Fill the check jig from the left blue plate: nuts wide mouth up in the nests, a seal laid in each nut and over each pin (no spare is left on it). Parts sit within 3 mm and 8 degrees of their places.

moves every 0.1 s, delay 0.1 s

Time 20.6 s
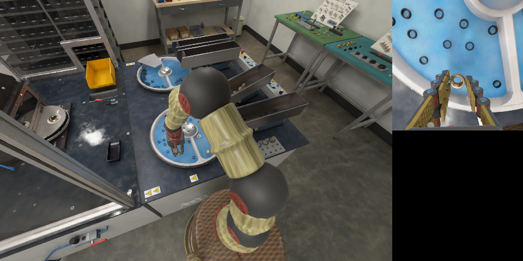C554 R470712361500600500599500512029e502556312

R507492498
hold
hold
hold
R516498495
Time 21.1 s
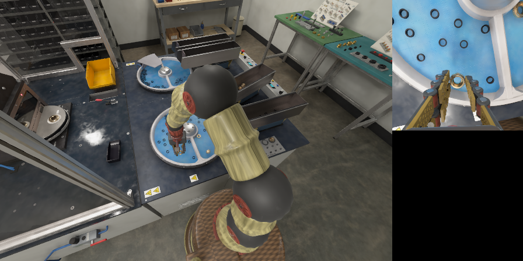C554 R472709361500600500599500512029e505554310

R531498490500499501500
R544498485500498501500
R551498484500498500500
R553499484500498499500
R552499485500498499500
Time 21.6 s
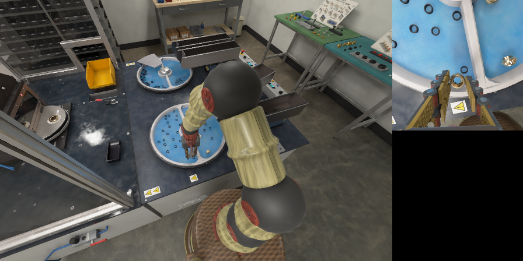C554 R491709355499600500599501515029e514550307

R553499487500498499500
R554499490500498499500
R555499495500498498500
R555500499500498498500
R555500503500498498500
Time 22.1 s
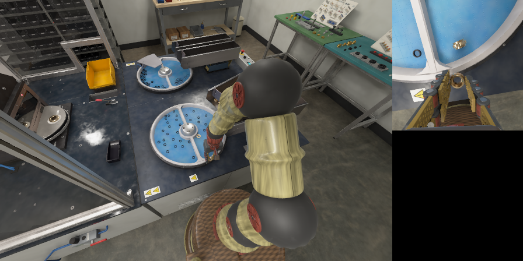C554 R520709350499600500598501519029e528547303

R554500507500498499500
R553500512500497499500
R553500516500497498500
R552500519500498498500
R550501521500498498500
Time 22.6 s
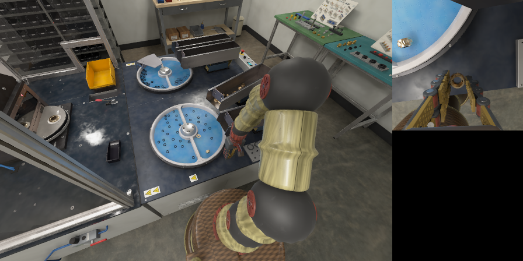C554 R549710356498600500597502523029e541548307

R549501524500498498500
R549500524500498499500
R549500524501498499500
R549501524501498498500
R549500525500498498500
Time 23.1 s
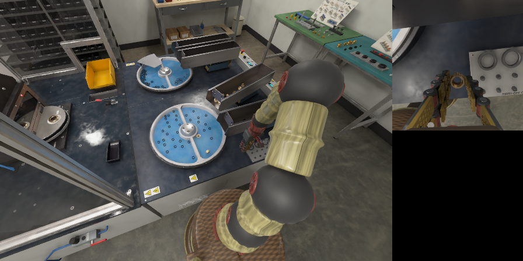C554 R575711368499600500596501527029e555553314

R549500525500498499500
R549500524501498499500
R549500524501498499500
R548500524500497499500
R545502523
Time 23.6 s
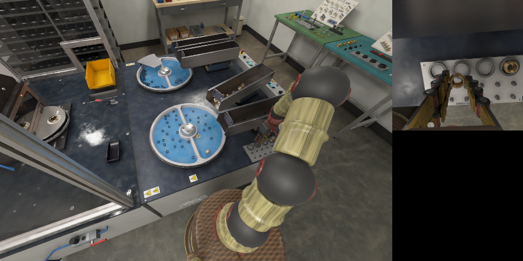C554 R602712381499600500595501531029e569561321

R532510516501499498500
R517516508
R505511502
hold
hold
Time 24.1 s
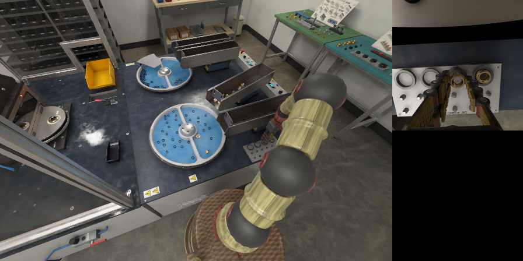C554 R614718387500600500595500532029e577570327

hold
R500499499
hold
hold
R499498498
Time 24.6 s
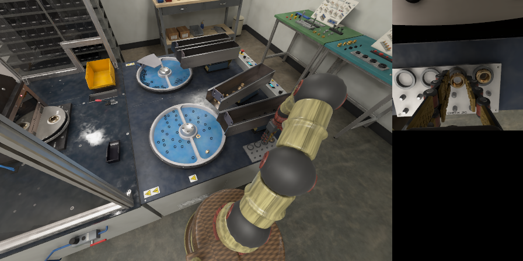C554 R614718387500600500595500532029e577570327

hold
hold
hold
R499503499
R499507499
R499508499
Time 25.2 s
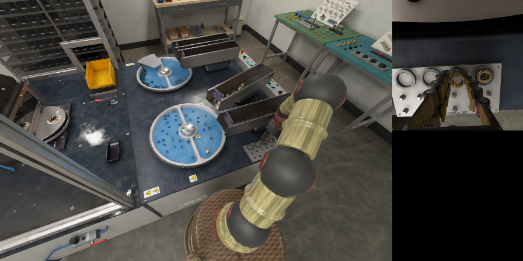C554 R614719387500600500595500532029e577571328

R500505499500499500510
R500502499
hold
hold
hold
